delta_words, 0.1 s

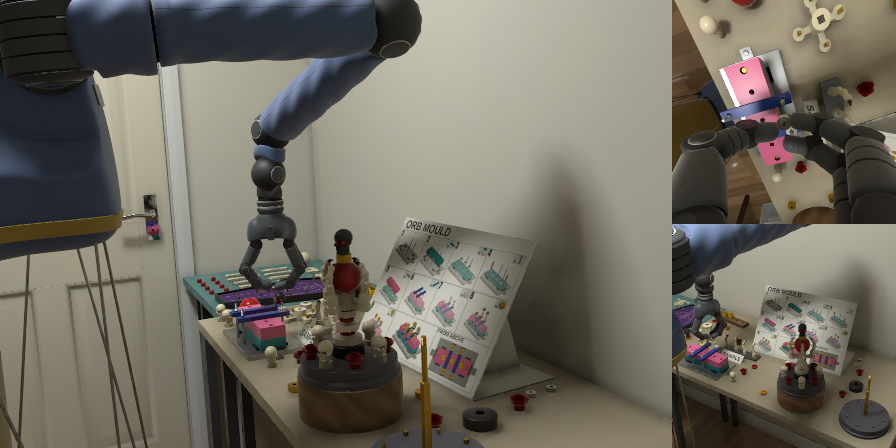R -158 386 1583, -1 100 0, 100 1 4, 7, tips 0 -17 159, 15 15 161, -15 9 159. Base. Camera 505, -1 15 99, 100 5 0

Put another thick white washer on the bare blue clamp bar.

R left 4 down 4 away 6 ccw 1 close 7t500502499i500496498m500500500 B500500500
